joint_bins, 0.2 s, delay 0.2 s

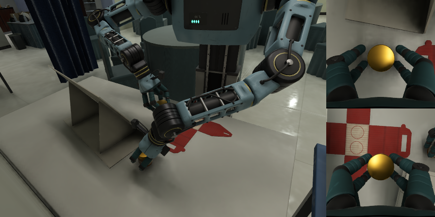R joints 43 72 -78 136 68 -51 64, 299 -123 886, 3 48 -87, 100 -6 0, 30, tips 19 -23 130, 19 23 130, -19 23 130, -19 -23 130. L joints 51 4 -71 57 73 -62 35, 491 -89 812, -5 -48 -87, -99 11 0, 55, tips 18 36 131, 19 -36 131, -19 -36 131, -19 36 131. Torso joints 750. Base. Camera 803 185 1277, -71 -42 -56, -47 88 -7

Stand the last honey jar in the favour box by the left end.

128 128 128 128 128 128 128 36 128 128 128 128 128 128 128 128 128 128 128 128 128 128 128 128 128 128 128 73 128 119 128 128 138 128 128 138 128 128 118 128 128 128 128 128
